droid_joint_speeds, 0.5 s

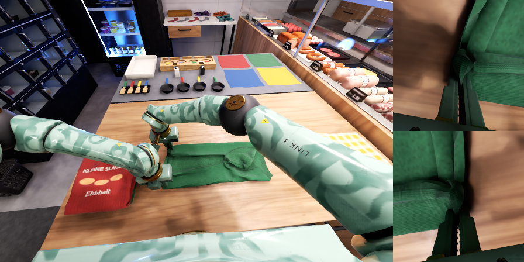R joints 89 -19 -120 48 -104 81 -136, 481 97 817, 1 -8 -100, 0 100 -8, 5. L joints 90 33 -121 126 83 -72 121, 314 113 817, -2 -10 -100, 2 -100 10, 4. Torso joints 322. Base. Head -4 52. Camera 147 -5 1351, 62 -4 -78, -7 -100 0

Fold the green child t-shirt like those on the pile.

[0.01, 0.03, 0.00, 0.05, 0.00, -0.01, 0.02, 0.96, 0.00, -0.02, 0.01, -0.01, 0.02, 0.00, 0.01, 0.95, 0.000, 0.000, 0.000, 0.000, 0.00, 0.00]
